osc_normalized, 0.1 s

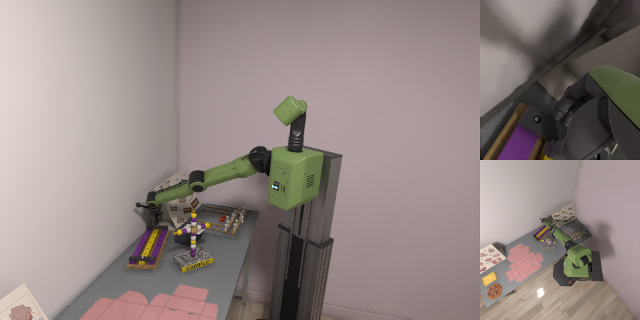R 350 -699 55, 7 7 -100, -64 -76 -10, 23, tips 16 28 125, 24 66 126, 6 66 125, -10 43 56. Base. Camera 1051 720 895, -66 -70 -26, -74 67 6

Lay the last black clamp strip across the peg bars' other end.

[0.000, 0.000, 0.000, 0.000, 0.000, 0.000, 0.45, 0.000, -0.009, 0.000, 0.001, 0.009, 0.000, 0.000, 0.007, 0.000, 0.000, 0.000, 0.000, 0.000, 0.000, 0.000]
